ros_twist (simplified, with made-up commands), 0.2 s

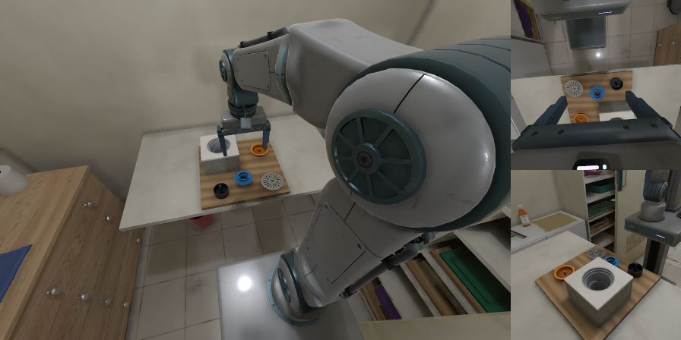R 405 74 343, 0 0 -100, 0 100 0, 110. Camera -1 133 718, 64 -14 -76, -22 -98 0

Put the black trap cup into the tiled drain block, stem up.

twist: {linear: {x: 0.000, y: 0.000, z: 0.000}, angular: {x: 0.00, y: 0.00, z: 0.00}}
gripper: {position: 0.070}
